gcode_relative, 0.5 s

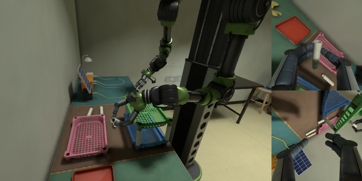R 284 -195 161, 78 23 -58, 12 86 50, 45, tips 0 -32 145, 12 31 147, -12 31 147. L 573 126 186, 75 -7 -65, 25 -89 38, 14, tips 0 17 144, 12 -14 146, -12 -15 146. Base. Camera 752 547 538, -48 -77 -42, -87 50 7

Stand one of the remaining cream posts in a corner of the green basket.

T1 G91 G1 X0.0 Y0.0 Z0.0 A0.0 B0.0 C0.0 S45.9
T2 G91 G1 X-31.8 Y13.1 Z49.8 A9.8 B-16.9 C-4.9 S0.3
